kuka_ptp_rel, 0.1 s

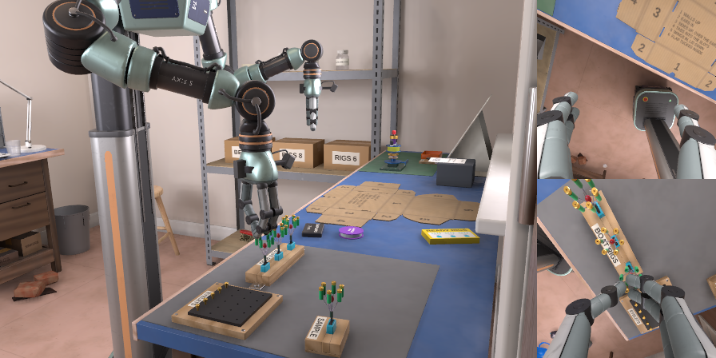R joints -25 48 102 45 -73 57, 301 -449 103, 0 0 -100, 67 -74 0, 0, tips 0 -9 145, 12 7 146, -12 9 147. L joints 3 18 109 19 -111 96, 420 312 209, 0 0 -100, 0 -100 0, 126, tips 0 75 145, 12 -74 147, -12 -74 147. Torso joints 830. Base. Camera 383 -1301 389, -7 97 -22, 100 6 -3

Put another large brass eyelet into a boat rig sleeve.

R: GRIP(3.7)
R: SET_thumb({thumb_x 0.0, thumb_y -1.1, thumb_z 0.1})
R: SET_index({index_x 0.0, index_y 1.5, index_z 0.0})
R: SET_middle({middle_x 0.0, middle_y 2.2, middle_z 0.2})
